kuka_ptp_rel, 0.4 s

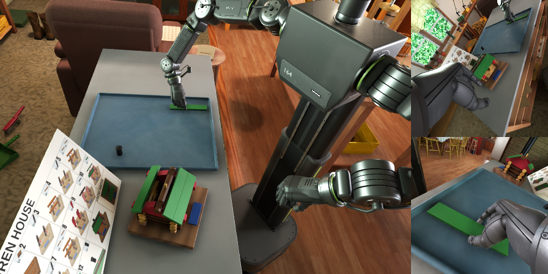R joints 37 75 -99 68 158 -54 -113, 252 -444 21, -30 16 -94, 46 89 0, 18, tips 13 17 105, 12 58 105, 6 37 59, -8 34 53, -17 33 48. L joints 111 84 -115 126 106 -51 -31, 408 256 326, 4 1 -100, -42 91 -1, 17, tips 12 -18 104, 12 -60 105, 6 -36 62, -8 -34 55, -18 -33 50. Torso joints 917. Base. Camera 793 385 861, -44 -53 -72, -83 55 11

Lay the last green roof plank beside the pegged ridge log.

R: PTP_REL {A1 3.88, A2 5.08, A3 0.90, A4 8.17, A5 -3.78, A6 3.11, A7 9.04}
R: GRIP(3.4)
R: SET_thumb({thumb_x -0.2, thumb_y -4.2, thumb_z 0.6})
R: SET_index({index_x -0.2, index_y 4.8, index_z 1.2})
R: SET_middle({middle_x 0.1, middle_y 0.1, middle_z -2.9})
R: SET_ring({ring_x 0.1, ring_y 0.9, ring_z -2.9})
R: SET_little({little_x 0.1, little_y 0.0, little_z -1.5})
L: PTP_REL {A1 0.00, A2 0.08, A3 0.00, A4 0.02, A5 0.02, A6 -0.01, A7 -0.08}
L: GRIP(17.1)
